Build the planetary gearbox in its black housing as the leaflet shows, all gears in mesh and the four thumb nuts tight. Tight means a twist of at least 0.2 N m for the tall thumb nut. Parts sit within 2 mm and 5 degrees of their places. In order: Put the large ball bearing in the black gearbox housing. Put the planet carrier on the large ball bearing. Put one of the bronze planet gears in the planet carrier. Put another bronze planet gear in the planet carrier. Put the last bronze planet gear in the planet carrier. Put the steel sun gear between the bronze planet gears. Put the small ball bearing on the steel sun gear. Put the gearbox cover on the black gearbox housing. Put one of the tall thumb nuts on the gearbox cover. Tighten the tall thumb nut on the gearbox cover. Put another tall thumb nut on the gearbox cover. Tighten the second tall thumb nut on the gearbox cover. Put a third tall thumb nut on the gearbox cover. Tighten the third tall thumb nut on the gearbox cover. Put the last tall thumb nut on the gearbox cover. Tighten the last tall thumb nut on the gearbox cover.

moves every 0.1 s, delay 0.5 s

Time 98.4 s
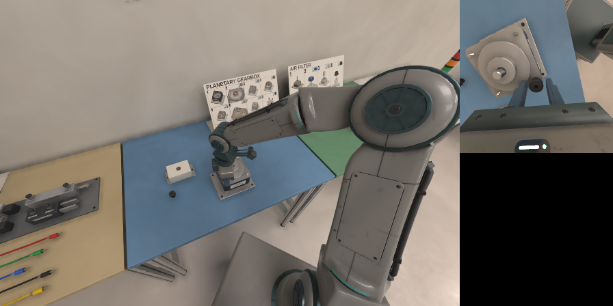C550 R494646335500600500521500402036e556537296 E526550

R500500501500436499500
R500501500500436499500
R499500500500436500500e516529518
R500500500499436500500
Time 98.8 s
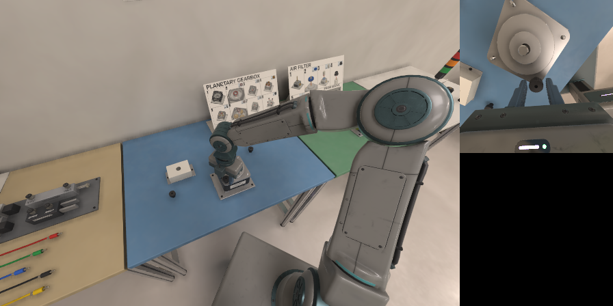C550 R494646335500600500590500456036e565545304 E526550

R500500500500450500500
R500500499500474500500
R500500499500492500500
hold
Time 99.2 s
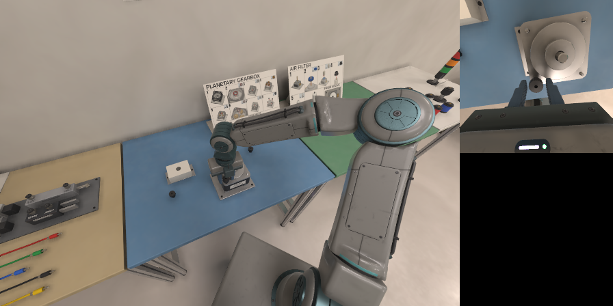C550 R495646335500600500585500552036e574558313 E526550

hold
hold
hold
R500500500500500500464
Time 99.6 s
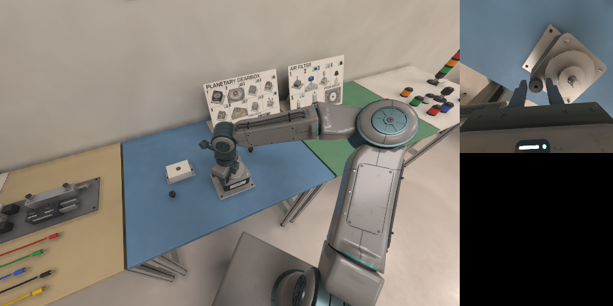C550 R494646335500600500544500590036e577563316 E526550

hold
hold
hold
R500500500500514500500
R500500500500537500500e493486492
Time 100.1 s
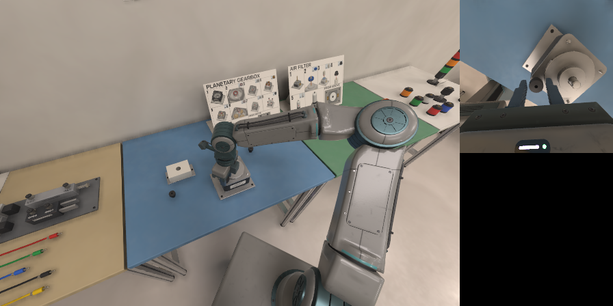C550 R494646335500600500543500590036e577563316 E526550

R500500500500556500500
R500500500500563500500
R500500500500564500500
R500500500501564500500e483474482
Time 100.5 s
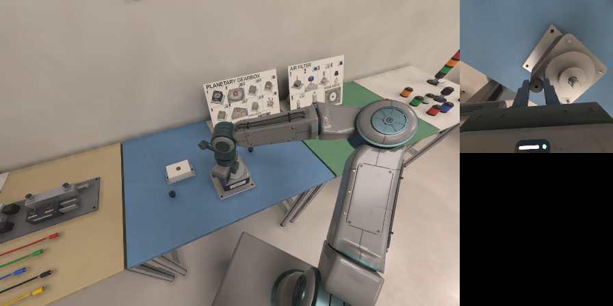C550 R494646335500600500543500590026e577563316 E526550

R500500500501564500500
R500500500500564500500
R500500500500564500500
R500500500501564500500
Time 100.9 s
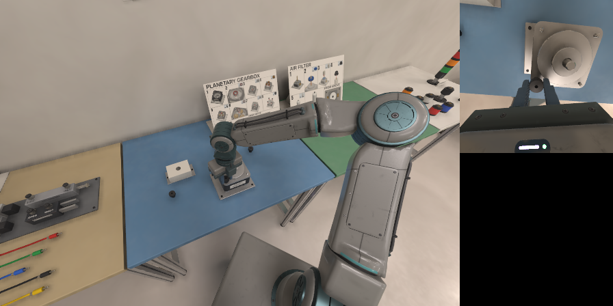C550 R494646335500600500589500545026e573555312 E526550

R501500500501564500500
R501500500501564500500e480484483
R500500500501564500500
R500500500501564500500
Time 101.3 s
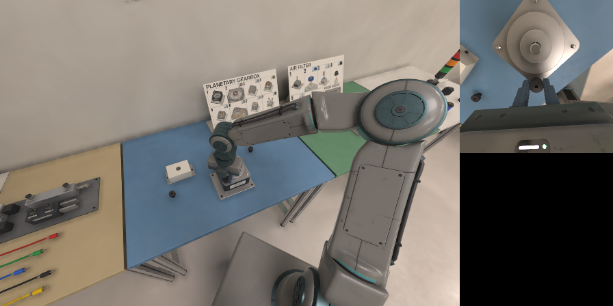C550 R494646335500600500591500458026e565545305 E526550

R500500500501564500500
R500500500501564500500
R501500500501564500500
R501500500501564500500
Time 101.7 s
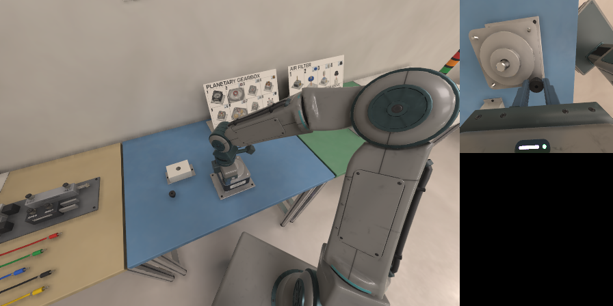C550 R494646335500600500524500403026e556538297 E526550

R501500500501564500500
R501500500501564500500
R501500500501564500500
R501500500500564500500e489497492
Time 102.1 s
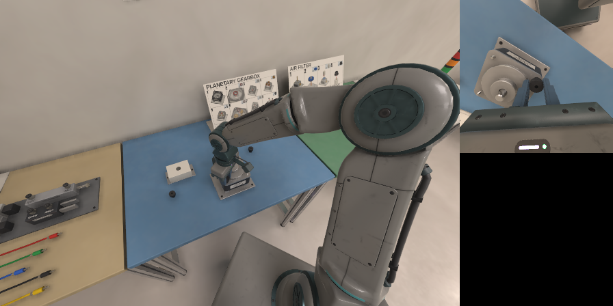C550 R494646335500600499439500420026e548533291 E526550

R501500500500564500500
R501500500500564500500
R501500500500564500500
R501500500500564500500
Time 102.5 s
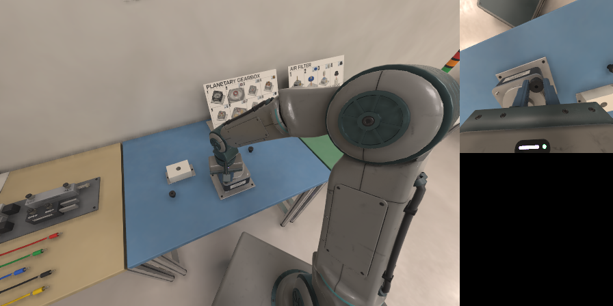C550 R494646335500600500400500498026e541531286 E526550

R501499499500564500500
R501499499500564500500
R501499499500564500500
R501499499500564499500
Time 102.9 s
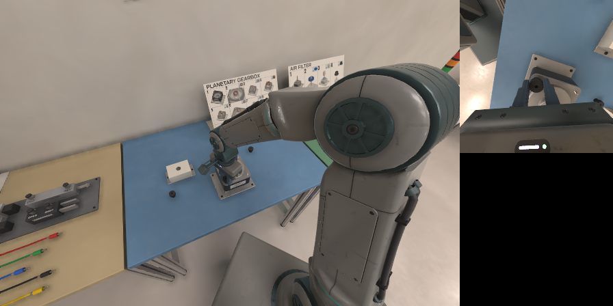C550 R494646335500600500436500576026e536530283 E526550

R501499499500551499500
R501499499500527500500
R501499499500508500500
hold
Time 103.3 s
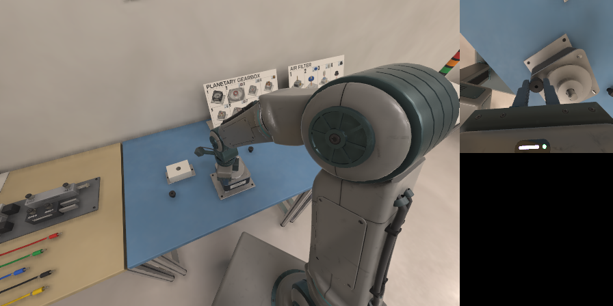C550 R494646335499600500519500598026e531529280 E526550

hold
R501499499500499499510
hold
hold
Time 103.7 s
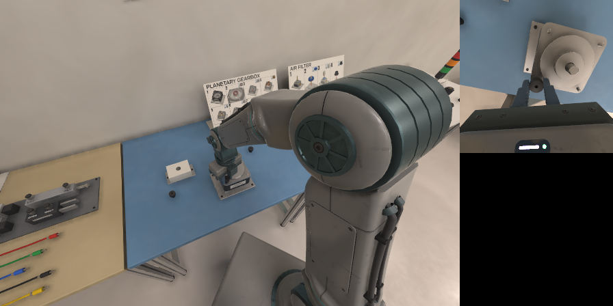C550 R494646335500600500577501564026e528529278 E526550

hold
R500501500500496500500
R500500500500475500500
R501500500500452500500e511500506
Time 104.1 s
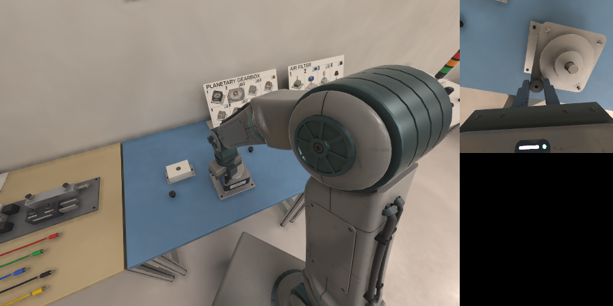C550 R494646335500600500578500563031e528529278 E526550

R501500500500439500500
R501500500500436500500
R499500500499436500500
R499500500499436500500
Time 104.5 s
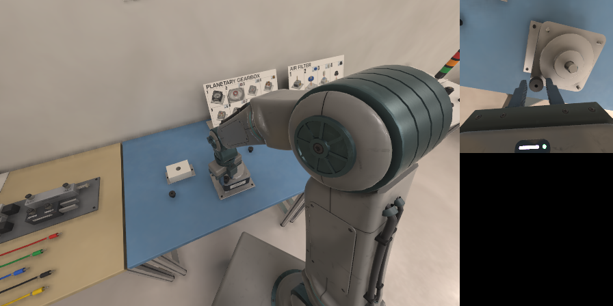C550 R494646335500600500576500565036e528529278 E526550

R500500500499436500500
R501500500500436500500
R500500500500436500500
R500500500500436500500e515504510
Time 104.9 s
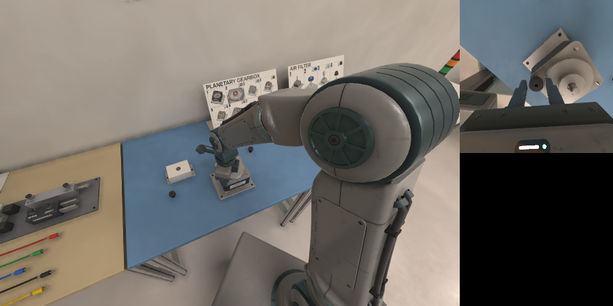C550 R494646335500600500511500599036e532529280 E526550

R500500500499436500500
R501500500499436500500
R500500500500436500500
R500500500500436500500
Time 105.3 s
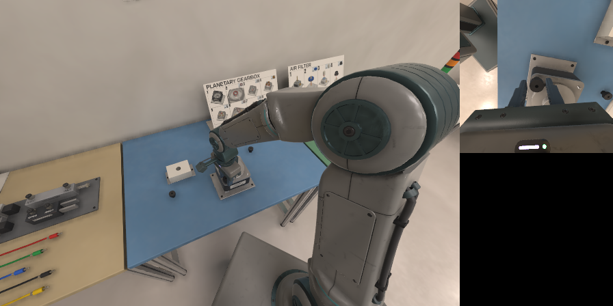C550 R494646335500600500422500563036e537530284 E526550

R500500500500436499500
R500500500500436499500
R500500500500436500500e520510515
R500500499499436500500
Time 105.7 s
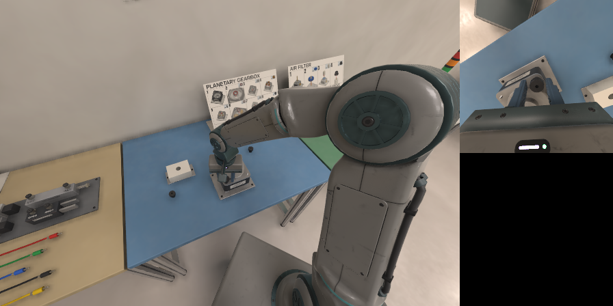C550 R494646335500600500401500489036e542531287 E526550

R500500500499436500500
R500500500500436500500
R500500500500436500500e523516518
R500501500500436500500
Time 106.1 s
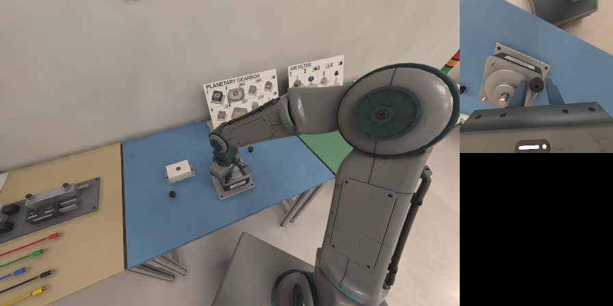C550 R494646335500600500446500416036e548533291 E526550

R500501501500436500500
R500500500500436500500
R500500500500436499500e521524519
R500500500500436499500
